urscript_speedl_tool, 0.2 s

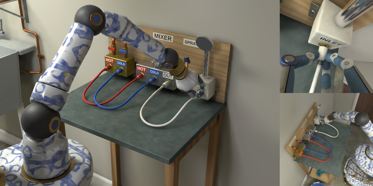R 233 695 1341, 53 76 36, 67 -12 -73, 7, tips 0 -25 144, 6 1 147, -3 1 146. Base. Camera 763, 0 46 89, 100 1 0

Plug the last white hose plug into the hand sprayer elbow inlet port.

speedl(in_tool([0.024, -0.001, 0.029, 0.00, 0.00, 0.00]), a=5)
rq_move(175)
set_thumb([0.000, 0.000, 0.000])
set_index([0.000, 0.000, 0.000])
set_middle([0.000, 0.000, 0.000])
set_base([0.000, 0.000, 0.00])
